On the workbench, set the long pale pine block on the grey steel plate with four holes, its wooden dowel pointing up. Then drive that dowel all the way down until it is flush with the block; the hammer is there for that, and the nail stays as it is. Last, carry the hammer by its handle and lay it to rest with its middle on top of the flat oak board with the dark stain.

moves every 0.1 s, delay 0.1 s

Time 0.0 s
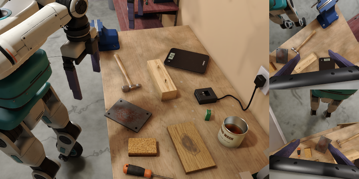C543 R460626388500600500530500595128e411576334 L500625495500600500530500596128e439566538

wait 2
L500499503
L501497506499499499500
L502496510499498498500
L502495515498497498500e492500508
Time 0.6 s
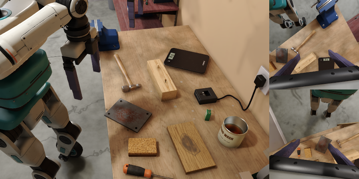C543 R460626388500600500530500595128e411576334 L501624497501600499529501596128e438566539

L502494518498496498500e489500510
L503492521497496497500e488502512
L502492525496495496500e486504515
L501493528496494496500e484506517
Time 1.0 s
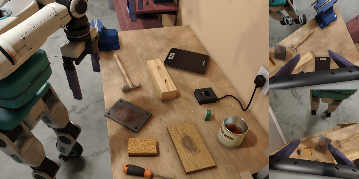C543 R460626388500600500530500595128e411576334 L502621506505600495523504597128e434567544

L501494529495494496500e484508517
L500495530495495496500e483511518
L499497531494495496500e483514519
L498500531493495496500e483516519
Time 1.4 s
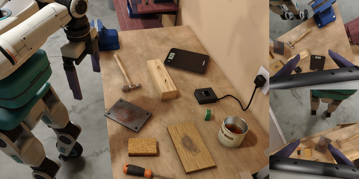C543 R460626388500600500530500595128e411576334 L502619519512598488515510598128e426571552

L498503530492495497500e484519518
L498506527491495497500e487522517
L499510523491496497500e487525516
L500513518490498496500e490529515
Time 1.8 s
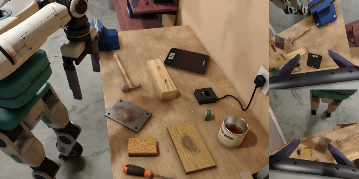C543 R460626388500600500530500595128e411576334 L501621531519595475509524597128e419580560

L502516512490500497500e493531512
L504518505490501497500e498532509
L506519498490502497500e500534507
L508519491489504497500e507533503
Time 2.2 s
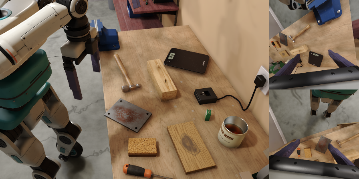C543 R460626388500600500530500596128e411576334 L502628535524588460511538592128e416594566

L511518483490506497500e511532499
L513516475491507496500e514532497
L516512468492509495500e521534492
L517508462492510495500e523524490
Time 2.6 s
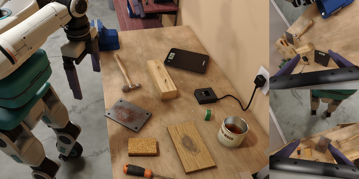C543 R460626388500600500530500596128e411575334 L507635527524580445522551583128e421608566

L518502456493512495500e524516487
L517497452495512494500e527514484
L516493448496513493500e530509481
L515491447498514492500e530504479
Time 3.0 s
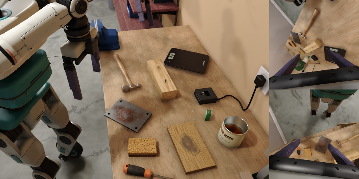C543 R460626388500600500530500595128e411576334 L515636507519572434540556573128e432618560

L514489446500514491500e530501477
L512490446502515491500e528496476
L510494447504516490500e528490475
L509501450506516490500e525488475
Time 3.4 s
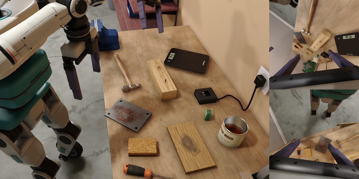C543 R460626388500600500530500595128e411576334 L521632483512571431563548561128e446618549

L508508457508516490500e522490475
L508513465509515490500e519489477
L507517472510513491500e515487481
L506518479510512491500e512488484
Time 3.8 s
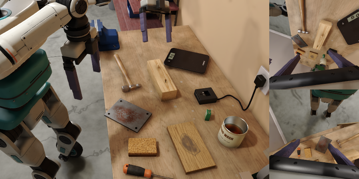C543 R460626388500600500530500595128e411576334 L524636465507579439582530548128e456613538

L506517483510511492500e510491485
Re500498500 L506516487509510493500e508491486
L506515490509510493500e507490487
L506513493508509494500e505491489
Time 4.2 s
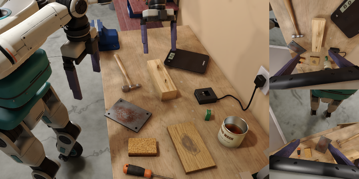C543 R460626388500600500530500595128e411575334 L527644458507586450592513537128e461608531

L505510494507507495500e503494491
L504508496506505496500e503496492
L503506497505505496500e503494494
L503504499504504497500
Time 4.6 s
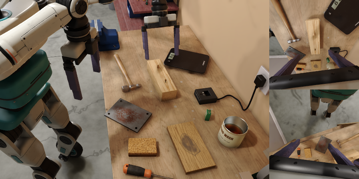C543 R460626388500600500530500596128e411576334 L529648455509590458596503527128e463605526

L501503499
L501502499501501499500
hold
L500500500500500500500
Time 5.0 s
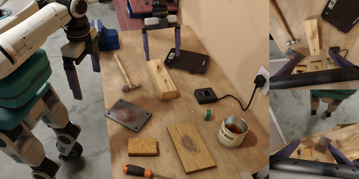C543 R460626388500600500530500595128e411575334 L530649455510591461597500524128e464604525

hold
hold
R497500492 L500510501500500500476
R493500482 L500521501
R490500472 L500533500
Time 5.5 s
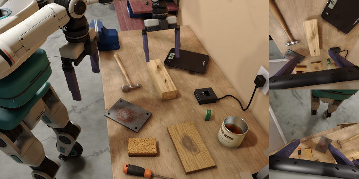C543 R459626386500600500530500595128e410575333 L530652455510591461597500524128e464605525

R488500466 L500541500
R486500462 L500544500500501500500e498516503
R485500459 L501542501e498515502
R484500458 L500535501e499512501
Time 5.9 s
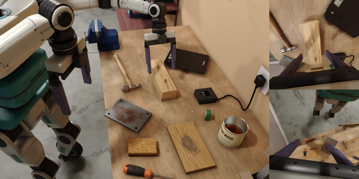C543 R454626370500600500530500596128e402578323 L530670455509591461597500523104e463612526

R484500459e468501481 L500526500500499500488
R485500462e470499484 L500517500
R487499465e475504486 L500512500500500500463
R490500472 L500507500
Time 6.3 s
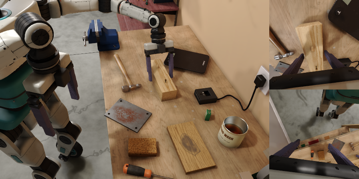C543 R447626353500600500530499596128e388580314 L530680455510591461597500524082e463616526

R493500481
R497500491
R500500497
hold
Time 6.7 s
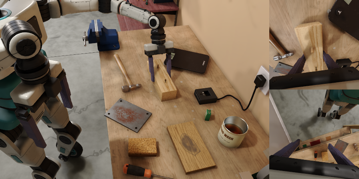C543 R444626346500600500530500596128e383583310 L530681455510591460597500524070e463617526

hold
L500492500
L499481499500500500500
L497465494500498499500
L492457488500495499500
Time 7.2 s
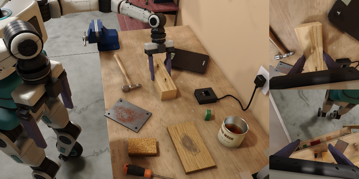C543 R445626346500600500530500596128e383583310 L530678455509592461597500524070e463615527

L484463478499490500500
L476476469499485500500e501487500
L472488463500484500500e502487495
L470494460499484501500
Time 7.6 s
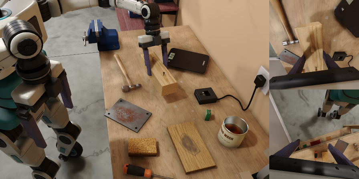C543 R445626346500600500530500596128e383582310 L523664446516591463592499538070e463609528

L470498460499483501500
L470498460499483501500
L469499461499483501500
L469499461499483501500
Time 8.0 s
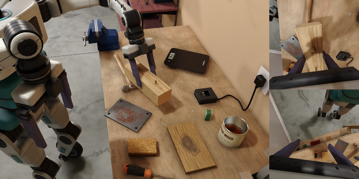C543 R445626346500600500530500595128e383583310 L510663429525591468579500561070e466606520

L470502461500483500500
L471507463500484500500e508496456
L476519470499488500500e505504463
L483529479499493501500e503512475
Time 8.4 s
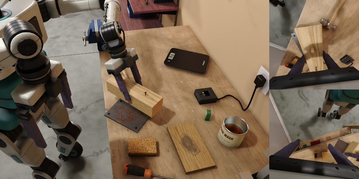C543 R445626346500600500530500596128e383582310 L497665412533591476561499579070e470604503

L491530490499497501500e502515486
L497524497e501510494
L498517500
L500507500
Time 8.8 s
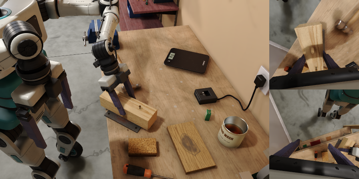C543 R444626346500600500530500595128e383583310 L492678406534591477556500583070e470610496

hold
hold
R500501500
hold
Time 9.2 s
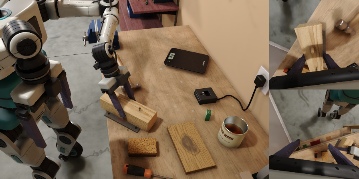C543 R444626346500600500530500596128e383583310 L492679406534591477556500583070e470610496

L500499500500501500500
hold
hold
hold
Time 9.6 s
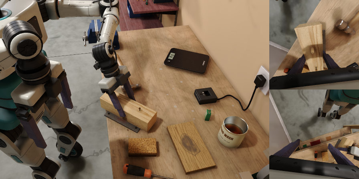C543 R444626346500600500530500595128e383583310 L492679406534591477556500583070e470610496

L500499500500501500500
hold
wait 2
L500499500500501500500
hold
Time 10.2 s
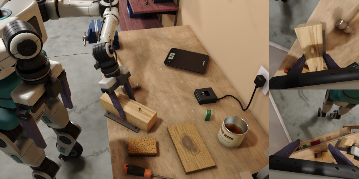C543 R444626346500600500530500595128e383583310 L492679406533591476557500582070e470610496

hold
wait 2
L500500500500499500527
hold
hold
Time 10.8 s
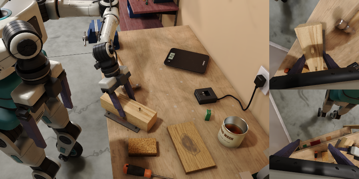C543 R444626346500600500530500595128e383583310 L492679406533591477557500582070e470610496

hold
hold
hold
L499497500500499500500
L500489501500497500500
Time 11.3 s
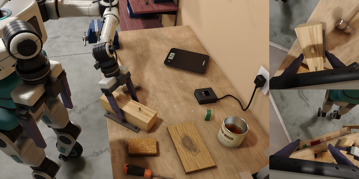C543 R444626346500600500530500595128e383583310 L492679406533591477557500582097e470610496

L500479500
L500468500
L500461500
L500459500
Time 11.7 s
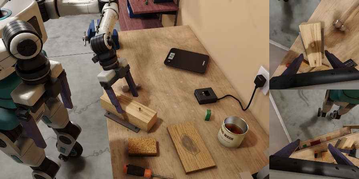C543 R444626346500600500530500595128e383583310 L492668406534591477555500584097e470606496

L500464500e498479498
L500472500
L500482500
L500493500
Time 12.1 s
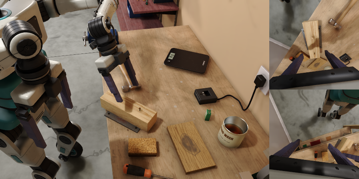C543 R444626346500600500530500595128e383582310 L492653406534591477555500584097e469598496

hold
L500500500
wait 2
L500502502500499501500
L501504506498497503500
L501506510496494506500
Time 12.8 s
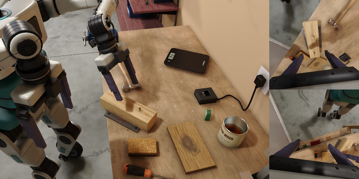C543 R444626346500600500530500595128e383583310 L492653406534591478555500584097e469597496

L501509514495491508500
L500511518494489510500e498506524
L500513522492487512500e496507531
L500514526491484514500
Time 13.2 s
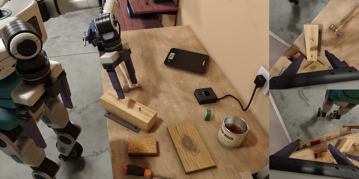C543 R444626346500600500530500595128e383583310 L492656412526593474543513590097e469601504

L498515529491481515500
L497515531490479517500
L496514534489477518500e484514544
L495513536489475519500e480510545
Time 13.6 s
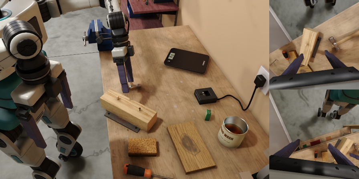C543 R444626346500600500530500596128e383583310 L492663424513593466511533594097e466607520

L493513538489474519500
L492511538489472519500
L492508539489471520500
L492506539489471520500
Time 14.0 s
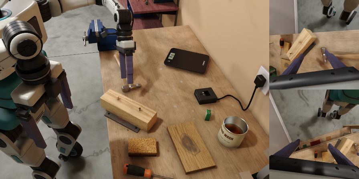C543 R444626346500600500530500595128e383583310 L489668441503588453463545581097e455612540

L492504539490471519500
L492503539491471519500
L492501538491471518500
L492499536492472516500
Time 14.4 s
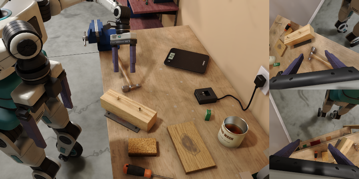C543 R444626346500600500530500595128e383583310 L486670458503580440420538547097e437613557

L493497535493473515500
L494496533493475514500
L494496530494477512500
L495496527495479511500
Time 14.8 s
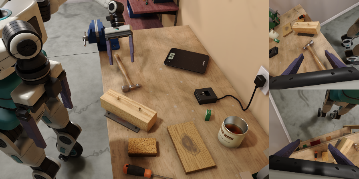C543 R444626346500600500530500595128e383583310 L482669474511574434402520505097e418610567

L495496524495482509500
L496497520496484507500e476486503
L497497516497487506500
L498497512498491505500
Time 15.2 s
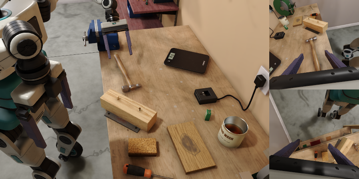C543 R444626346500600500530500595128e383583310 L480667485521571433403505475097e405604570

L499498508499494503500
L499500504499497501500
hold
L500500500
